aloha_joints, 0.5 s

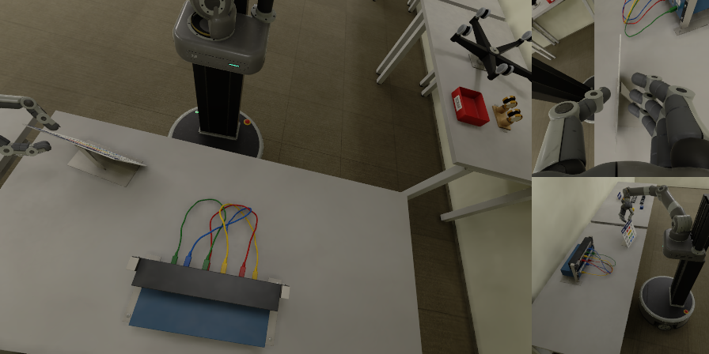R joints 74 77 61 55 -67 130 -51, 506 -341 212, -9 77 -63, 91 -20 -37, 32, tips 0 -29 176, 30 27 178, 0 26 178, -30 26 178. Torso joints 768. Base. Camera 801 163 820, -42 12 -90, -11 98 18
[1.289, 1.344, 1.066, 0.968, -1.165, 2.271, -0.892, 0.21, 0.000, -0.029, 0.176, 0.030, 0.027, 0.178, 0.000, 0.026, 0.178, -0.030, 0.026, 0.178, 0.768, 0.000, 0.000, 0.000]

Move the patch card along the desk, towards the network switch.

[1.360, 1.386, 1.103, 1.125, -1.117, 2.082, -0.749, 0.21, 0.000, -0.028, 0.175, 0.030, 0.027, 0.178, 0.000, 0.026, 0.178, -0.030, 0.027, 0.178, 0.768, 0.000, 0.000, 0.000]
